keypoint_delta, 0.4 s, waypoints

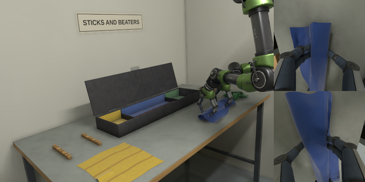R 529 458 1366, 0 100 0, 69 0 -72, 53, tips 0 -46 145, 12 23 147, -12 24 147. L 383 459 1227, 0 100 0, -69 0 72, 41, tips 0 30 145, 12 -28 147, -12 -28 146. Base. Camera 1295, -2 24 97, 100 8 0

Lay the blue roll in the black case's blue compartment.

R497483503511501489490501510t500511499i500491497m500491497 L495483505511499490490499512t500489497i500509498m500508498 B500500500
